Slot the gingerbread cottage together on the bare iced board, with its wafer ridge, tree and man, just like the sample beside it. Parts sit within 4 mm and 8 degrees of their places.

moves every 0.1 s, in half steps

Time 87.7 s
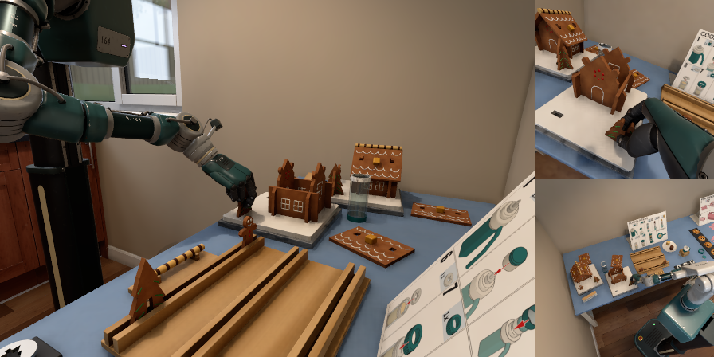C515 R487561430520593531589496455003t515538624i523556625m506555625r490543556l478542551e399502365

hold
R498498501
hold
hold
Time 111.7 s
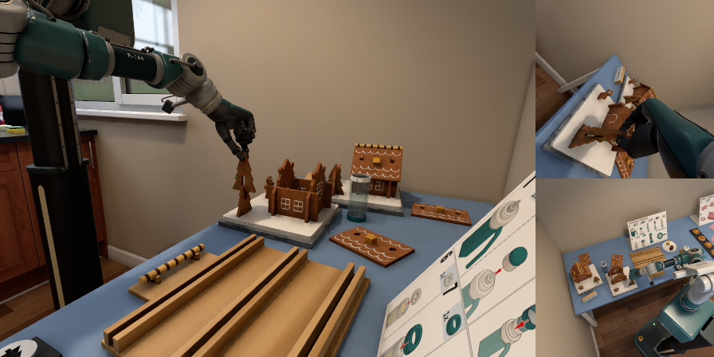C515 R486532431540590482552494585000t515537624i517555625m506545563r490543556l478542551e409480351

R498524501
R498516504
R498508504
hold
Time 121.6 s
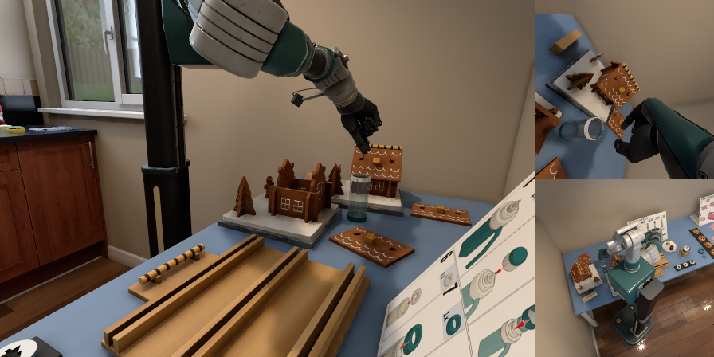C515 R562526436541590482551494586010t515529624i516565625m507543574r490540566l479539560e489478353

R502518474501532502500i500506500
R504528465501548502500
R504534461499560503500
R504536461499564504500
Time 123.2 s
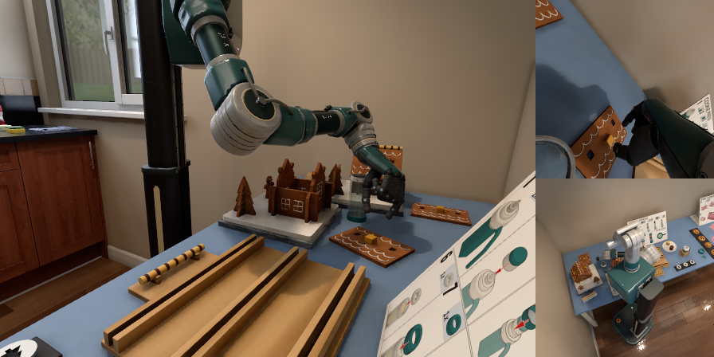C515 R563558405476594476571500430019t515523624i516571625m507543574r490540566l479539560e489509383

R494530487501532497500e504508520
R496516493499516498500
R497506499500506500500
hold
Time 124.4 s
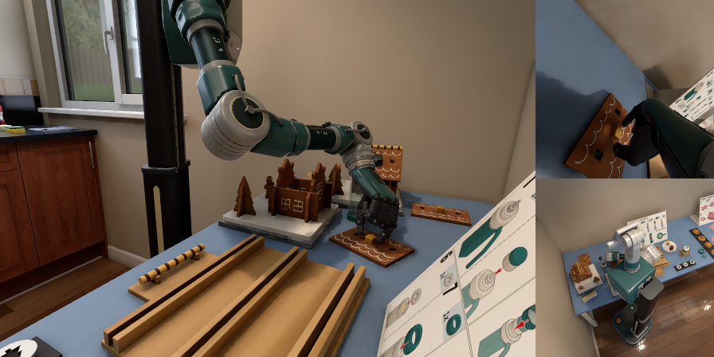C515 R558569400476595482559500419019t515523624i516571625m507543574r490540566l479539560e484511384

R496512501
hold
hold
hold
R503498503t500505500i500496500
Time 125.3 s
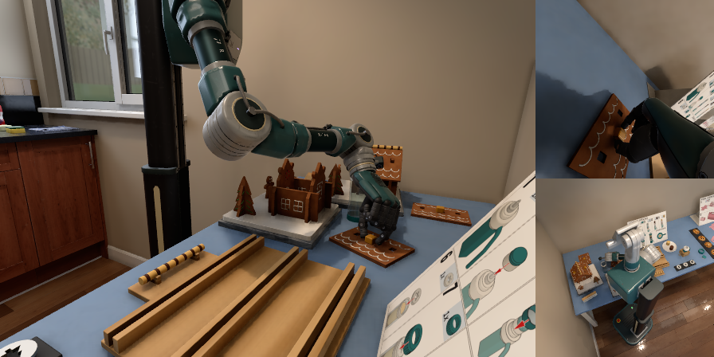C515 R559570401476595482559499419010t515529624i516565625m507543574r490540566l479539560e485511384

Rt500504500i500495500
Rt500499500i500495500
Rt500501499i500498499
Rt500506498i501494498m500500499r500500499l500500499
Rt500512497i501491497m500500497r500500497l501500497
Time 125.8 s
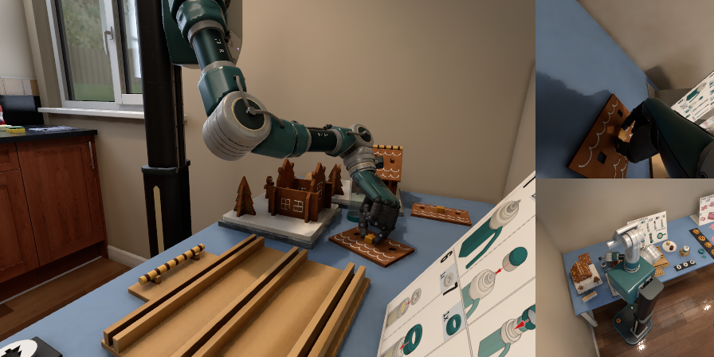C515 R559570401476596482559499419008t515530624i516561625m507544574r490540565l478539559e485511384

R497494503t501513497i502490497
R497476503500496500500t501511497m500500497r500500497
R499454503502490499500i502489497m500500497r500500497l501501497
R498436507505470496500m500500497e487476452
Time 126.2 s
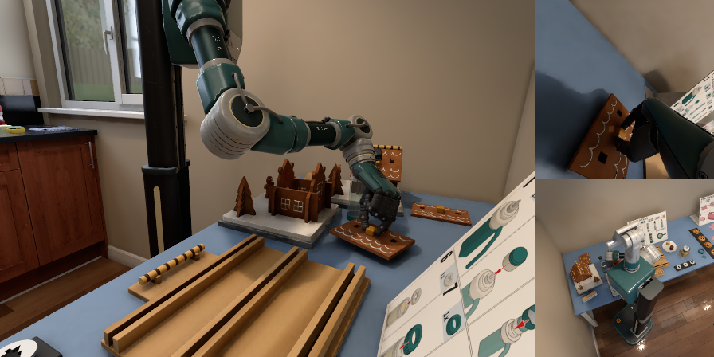C515 R559563401478596482564500423006t515532624i516562625m507544570r490540561l479539555e484510382

R493428513508448493500m500500497r500500497e473462429
R489428518510438493500m500500497r500500497l500500498e465454423
R487434525512436492500e465448427
R488440529515434493500m500500497r500501498l500500498
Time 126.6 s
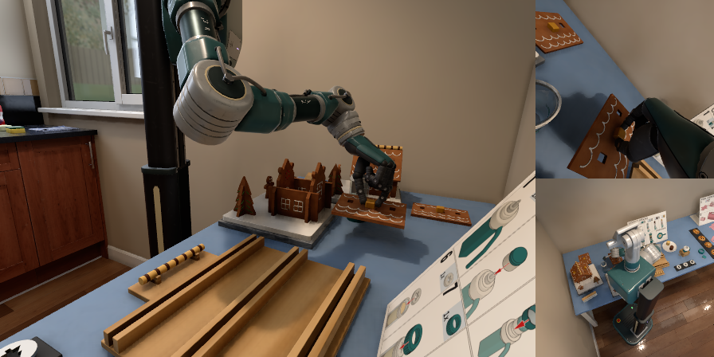C515 R557549405493598482591499460006t515531624i516561625m507544567r490540558l479540553e478501367

R491444530516434497500
R491448532516434499500m500500497r499501498l500501499
R490452535516434499500
R488454535515434502500
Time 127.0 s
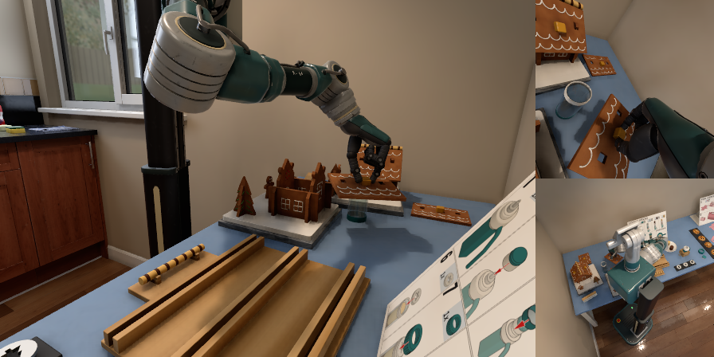C515 R556538412501600491600500508006t515531624i516561625m507544563r490541557l479541552e473489355

R488456535516434503500m500501499r500502499l500501499
R491458537516434503500
R491462538516436505500
R492464540515436508500
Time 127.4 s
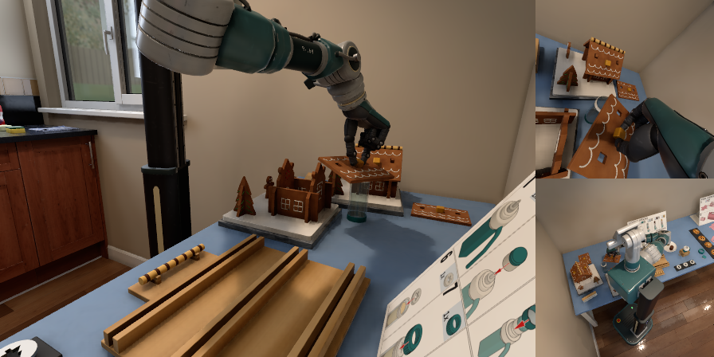C515 R553530420499600501584500554007t515531624i516561626m507545563r490543556l478541551e473478349

R490466543514434510500
R491468545514434510500
R490472547512434513500
R490474549511434513500
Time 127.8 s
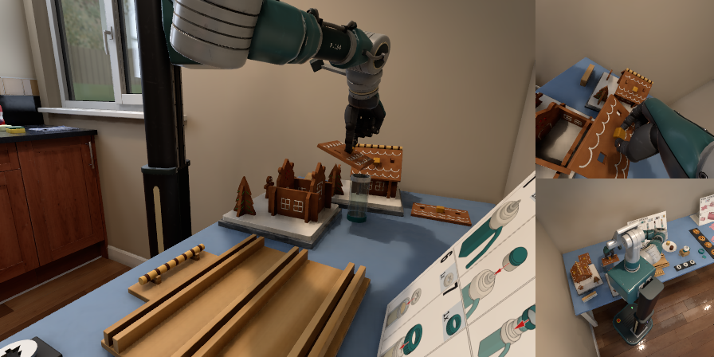C515 R551523429489599506549500587007t515531624i516561626m507545563r490543556l478541551e482476350

R489478552509434514500
R485482553505434515500
R486484555503434516500
R484488557500434515500
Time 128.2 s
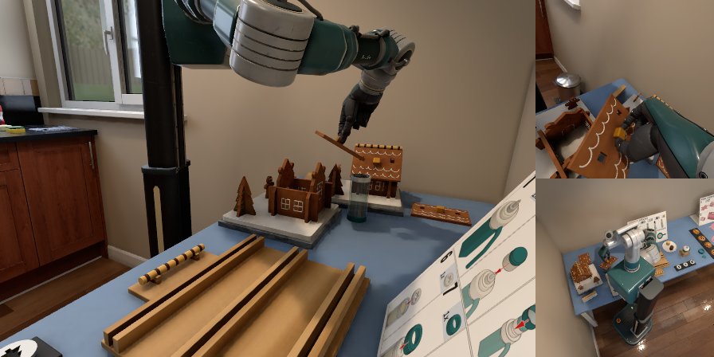C515 R548520440477597501501499600007t515531624i516561626m507545563r490543556l478541551e499480360

R483494558500436515500e584508568
R479502559498436515500
R477508560496434514500
R472516559493434513500
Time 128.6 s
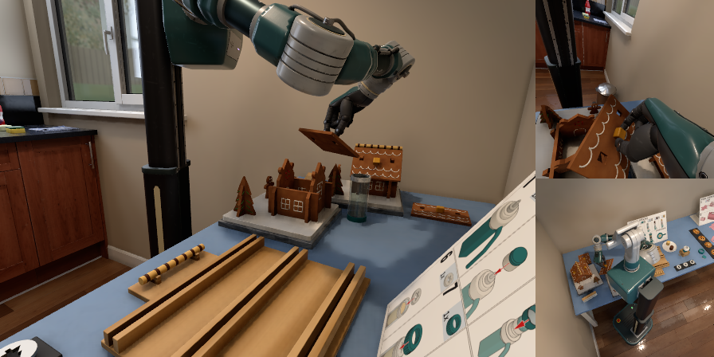C515 R543521452470594485453499588007t515531624i516561626m507545563r490543556l478541551e516483376

R469524556492436513500e560504592
R466536546491436511500e557486583
R463546530490438509500t502510497e551472570
R468546506492452507500e535472544
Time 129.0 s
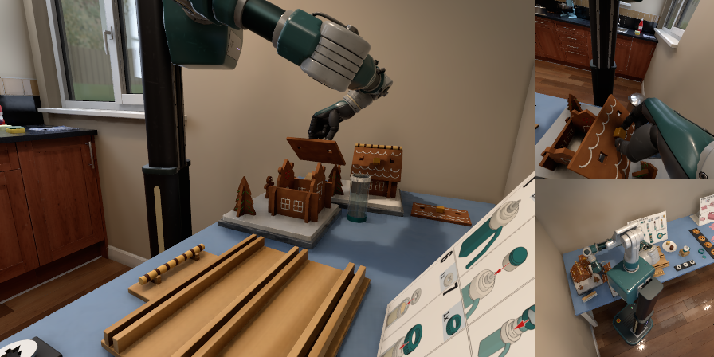C515 R536530459474590465418499558007t515531624i516561626m507545563r490543556l478541551e528480394

R475540487495468504500e519480519
R481530481498484501500e504492499
R486522483
R493512490500500500500
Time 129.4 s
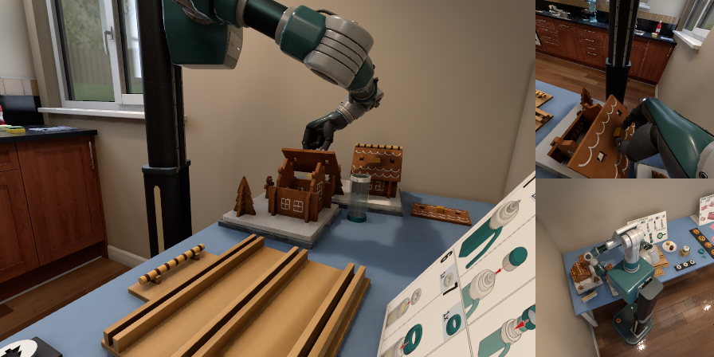C515 R533536455477589461413499549007t516531624i516561626m507545563r490543556l478541551e530478395

R495504497
hold
hold
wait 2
R498502501497502503500
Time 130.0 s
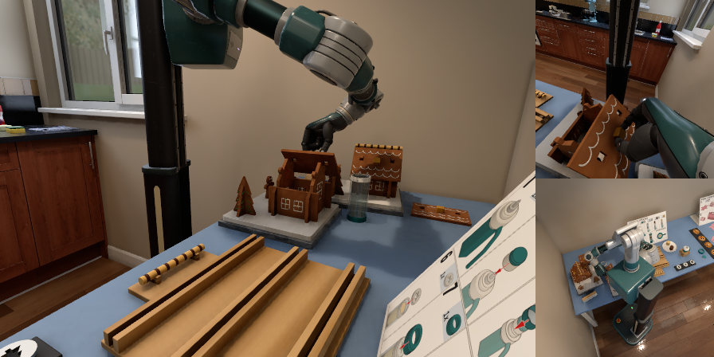C515 R533536455477589461413499549007t516531624i516561626m507545563r490543556l478541551e529479395

R496506499494502508500
R495506497
R497504497
R497504497
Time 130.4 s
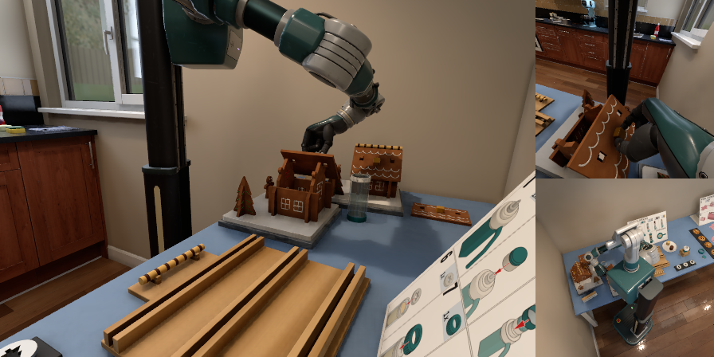C515 R532537454474588459413497550007t516531624i516561626m507545563r490543556l478541551e529480395

R495506497
R494506495
R494506495
R494506495
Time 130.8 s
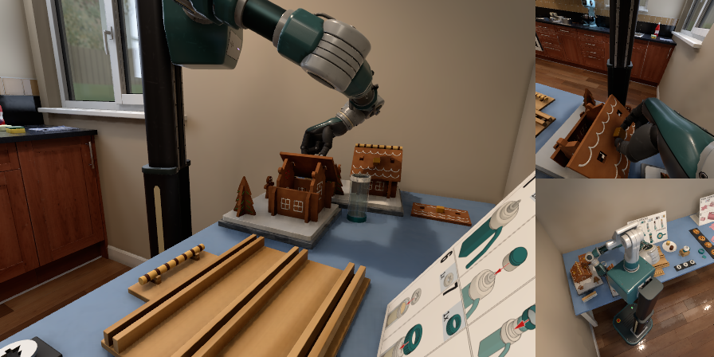C515 R531539452474588459413497550007t516531624i516561626m507545563r490543556l478541551e528480394

R494506495
R494506495
R494506495
R495506497
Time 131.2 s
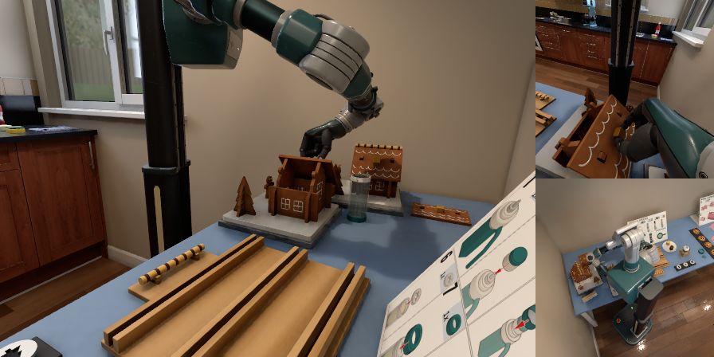C515 R531540451474588459413497550007t516531624i516561626m507545563r490543556l478541551e527481393

R495506497
hold
hold
R499498504t502507498i501492497
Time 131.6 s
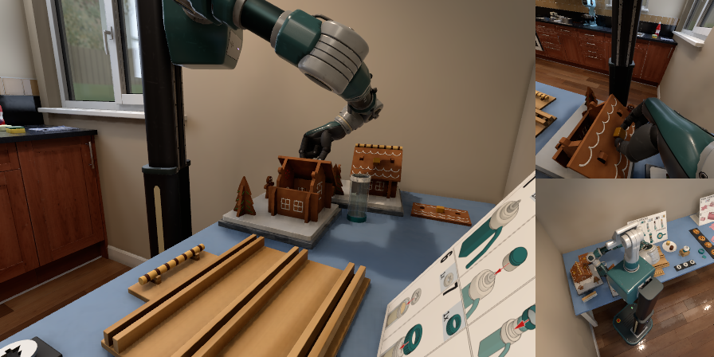C515 R530541451474588459413497550007t516531624i516561626m507545563r490543556l478541551e527481393

R500496506t500503499i500497499
Rt500499500i500501500
Ri500502500
R499498503t500498500i500502500
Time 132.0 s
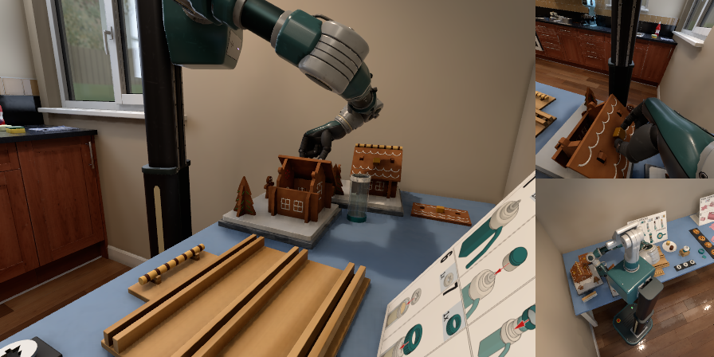C515 R530541451474588459413497550010t516530624i516563625m507545563r490543556l478541551e527481393

Rt500498500i500502500
Rt500494500i500506500m500500502r500499501l500499501
Rt500494500i500508500m500499506r500497503l501497503
Ri499506500m500498507r500498506l501498505
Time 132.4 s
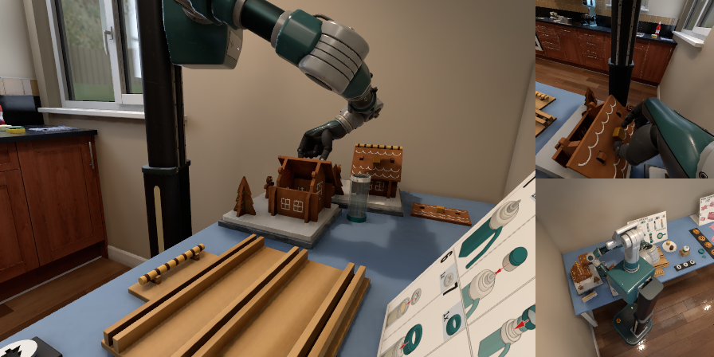C515 R531541451474588459413497550018t516524624i516570625m507544566r490540558l478539553e527481393

Rt499497500m499499507r500499504
R499496504t499499500i499500500m499500506r500500503l500500503
R504482511r500500502
R510464520r500500502l500500502
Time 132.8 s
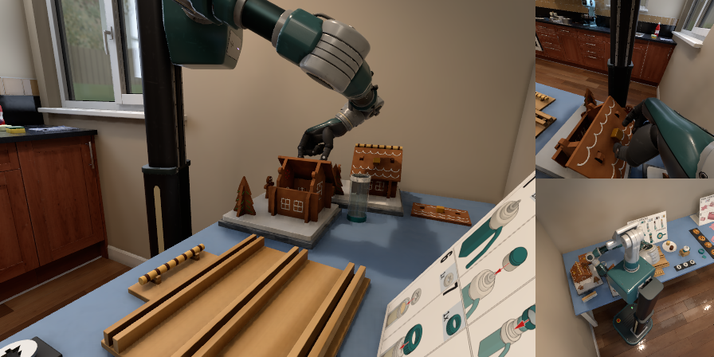C515 R531538452474588459413497550020t515522624i515571626m506543573r490540562l478539556e528481394

R520452523504506499500r500500502
R532446523507514496500m500500501r500500502l501500502
R562446516513526489500r500500502e510466484
R588448508520538483500r500500502l500500502e507464475
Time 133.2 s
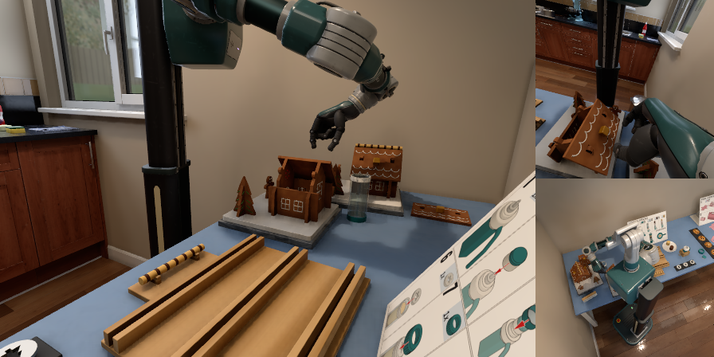C515 R542527457474592470421497561020t515522624i515571626m506543574r490540565l479539559e530475393

R606456502523546478500e499472469
R611472499523550474500l500500501e492484469
R608490497522550470500e489494472
R606506496519550467500e483504474
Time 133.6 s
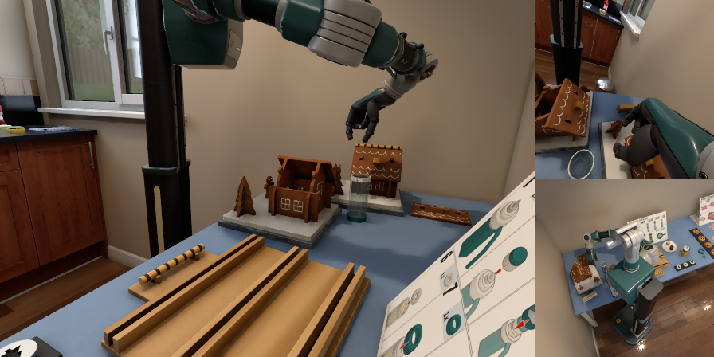C515 R566522457486599494448497585020t515522624i515571626m506543574r490540566l479539560e529471387

R599524496516550465500e480512475
R593538496514552464500
R587550498509552462500
R584558499504552461500
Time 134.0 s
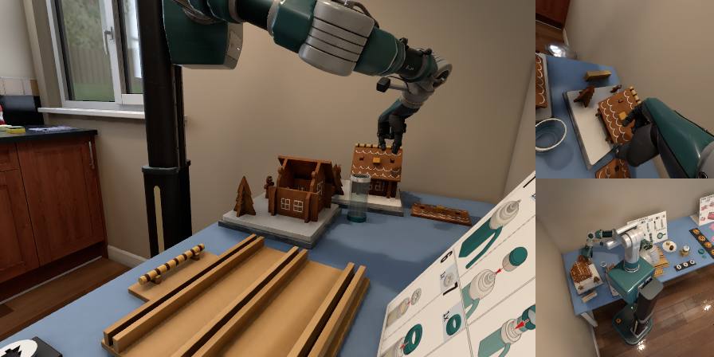C515 R588530456511599504483498599020t515522624i515571626m506543574r490540566l479539560e525475382

R579568498503552461500
R577576499500550460500
R575584499494550460500
R576590501492550461500
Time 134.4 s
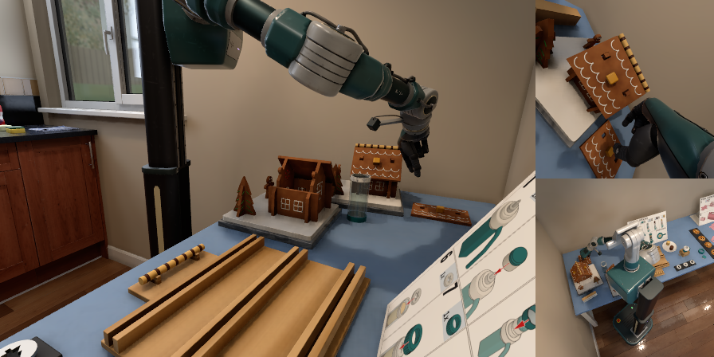C515 R607546454537592493521499598020t515522624i515571626m506543574r490540566l479539560e522483385

R572590503491546463500
R563586501488540468500
R547568502490530476500
R528546502493518485500
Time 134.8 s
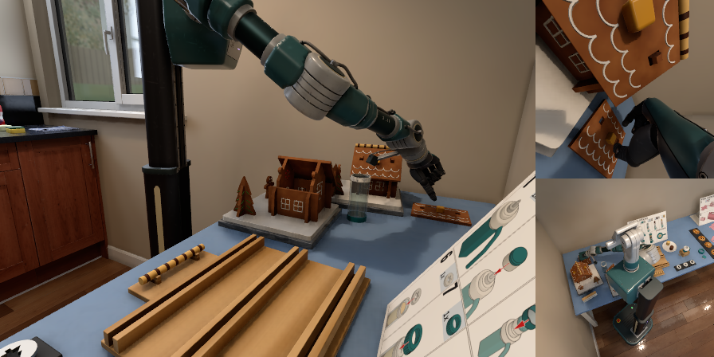C515 R621562453550583476546498589020t515522624i515571626m506543574r490540566l479539560e521493399

R511524501495508491500
R501510502
R497504503499502498500
hold
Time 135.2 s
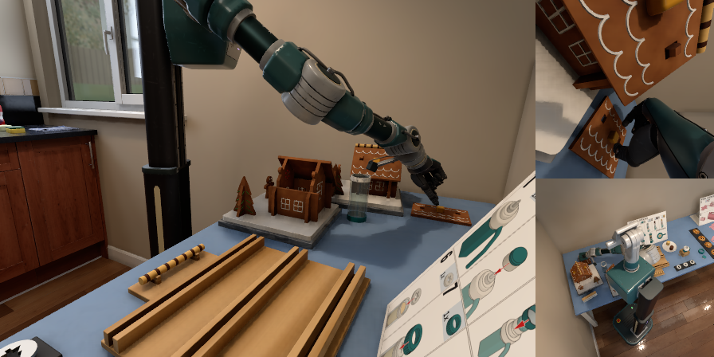C515 R622564453551582473549498587020t515522624i515571626m506543574r490540566l479539560e521496403

hold
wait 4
R496498501
hold
hold
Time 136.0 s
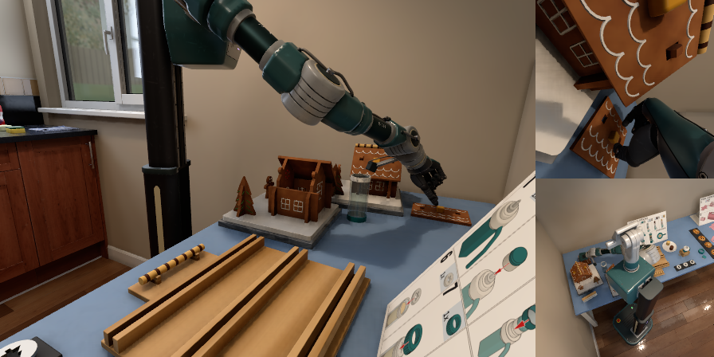C515 R621564453551582473549498587020t515522624i515571626m506543574r490540566l479539560e520496403

hold
R506510498
R513522494
R515526493498500501500
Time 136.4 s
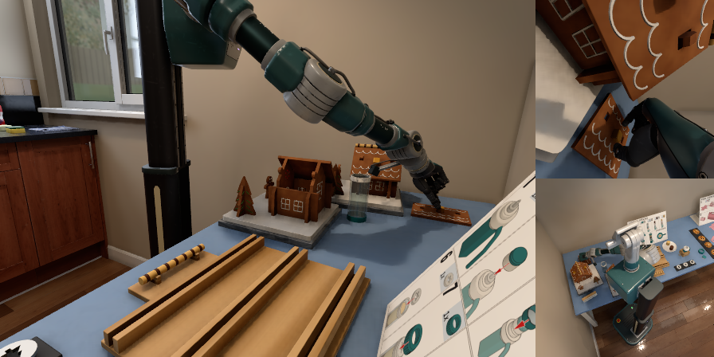C515 R623568452551582473549499587020t515522624i515571626m506543574r490540566l479539560e522495405

R513520494
R507508496
hold
hold
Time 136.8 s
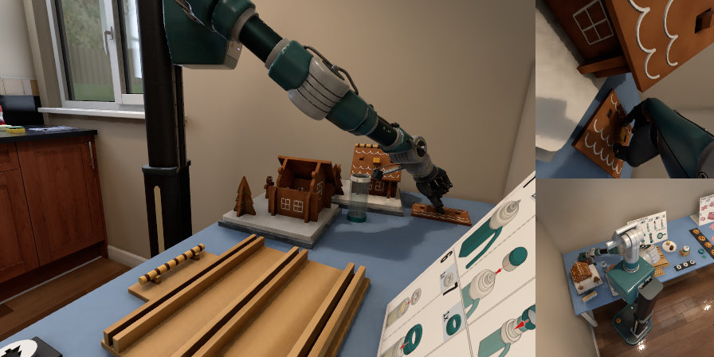C515 R625570451551582473549499587020t515522624i515571626m506543574r490540566l479539560e524494408

hold
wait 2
Rt500504501i500495500
hold
Rt500504500i500494500
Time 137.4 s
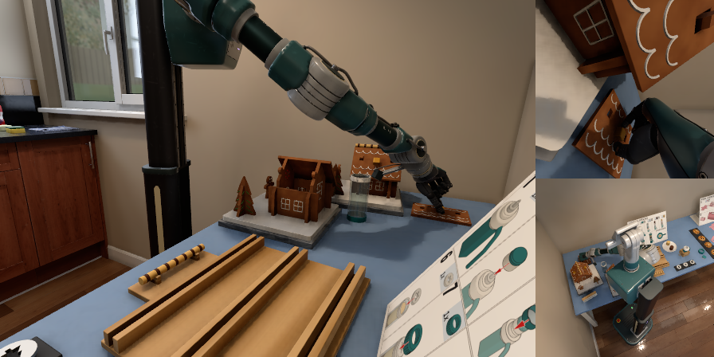C515 R625570451551582472549499587015t515525625i515568626m506543574r490540566l479539560e524494408

Rt500506500i500494500
Rt500506500i500494500
Ri500494500
Rt500505500i500494500
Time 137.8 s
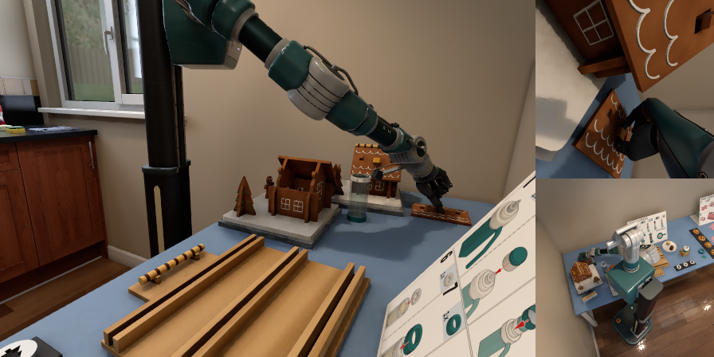C515 R625570451551582473549499587008t515530625i515562626m506543574r490540566l479539560e524494408

Rt501504499i501495499
R496500501t501508497i502492497m500500498r500500498l500501498
R496500501t501513495i502488495m500500497r500500497l501500497
R497486503t501512496
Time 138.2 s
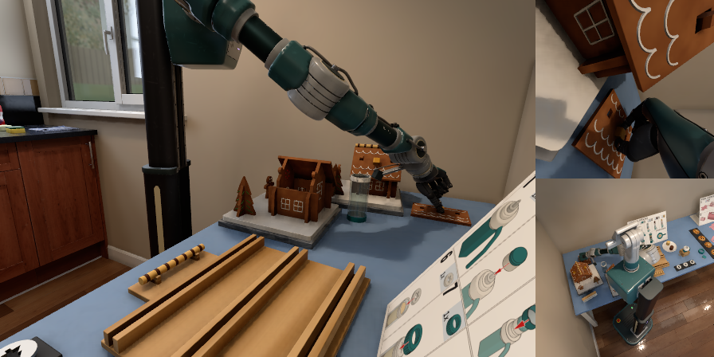C515 R625570451551582472549499587006t515531624i516561625m506543572r490540564l479539558e524494408

R495464504t501512496i502488496m500500497r500500497l501500497
R497434503t501512497m500500497r500500497
R497408503m500500497l500500498
R499392503m500500497r500500497l500500498e508466451
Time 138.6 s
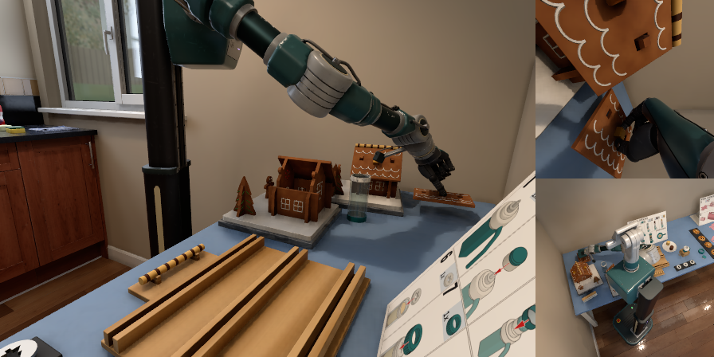C515 R625554451551582473549499587006t515531624i516561625m506544569r490540561l479539555e523492401

R499390503e513460456
R499392504m500500497r500501497l500501498e514458464
R499392504
R499406504m500500497l500501498
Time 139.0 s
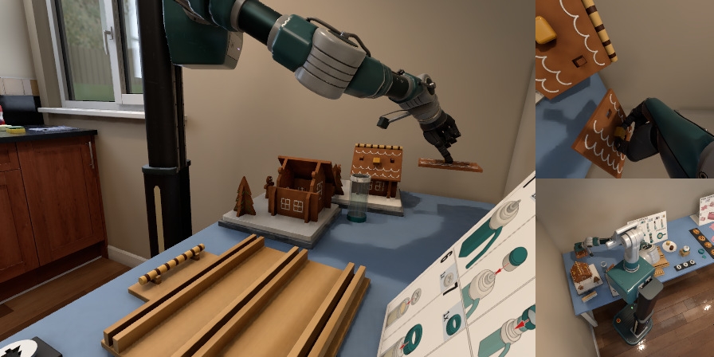C515 R625531451551581473548499587006t515531624i516561625m506544566r490541558l479540553e525484392

R499430503m500500497r499501499
R499450503
R498464501
R499478503m500501499r500501499l500501499
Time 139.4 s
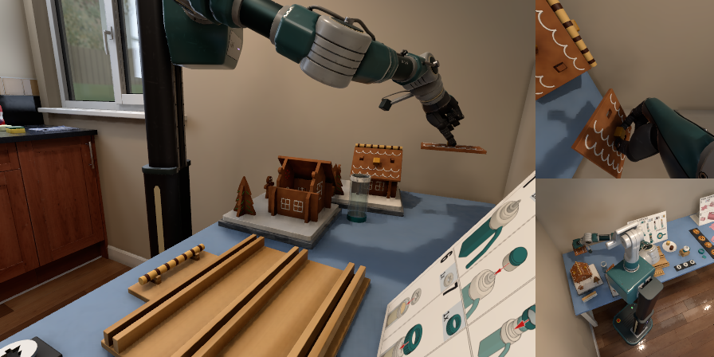C515 R625521451551581473548499588006t515531624i516561625m506544563r490541557l478541552e527479389

R499490503
hold
hold
B497499500
B490496500
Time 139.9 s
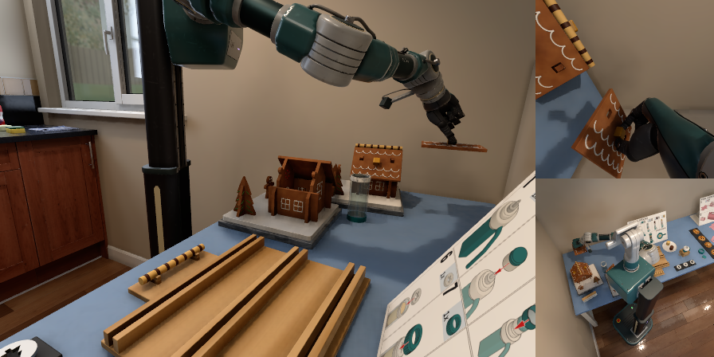C515 R625521451551582472548499587007t515531624i516561625m506545562r490542556l478542551e527478389

B479492499
B468488499
B458485499
B450482499
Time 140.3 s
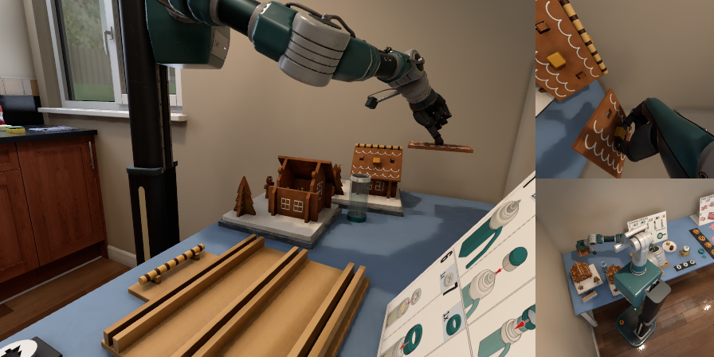C515 R612521447551582472549499587007t515531624i516561625m506545562r490542556l478542551e513479385

B444479499
Rt502512497r500501499 B440478499
B438477499
B439477499
